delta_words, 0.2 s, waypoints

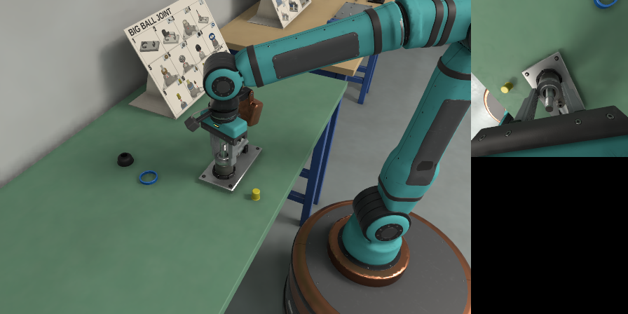R -25 614 719, 0 100 0, -75 0 67, 46. Camera 1506, 0 65 76, 100 -1 0

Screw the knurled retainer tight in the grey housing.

R left 1 up 1 tipaway 0 open 13
